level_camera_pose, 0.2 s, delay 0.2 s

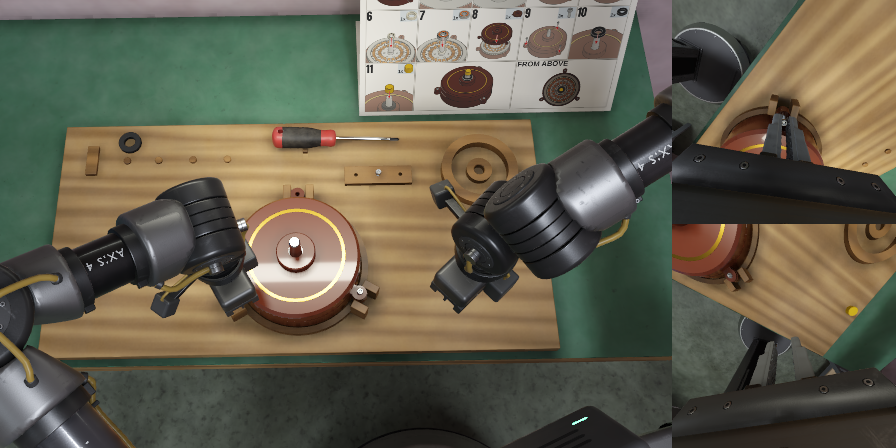R 164 910 272, 0 100 -1, 72 1 69, 21. L -149 1001 297, 0 100 0, -51 0 86, 8. Base. Camera 1088, 0 93 37, 100 0 0
R541727318500600499572501569021 L463750324500600500449500586008 B500500500

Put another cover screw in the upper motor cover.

L463753324500600501449500586000
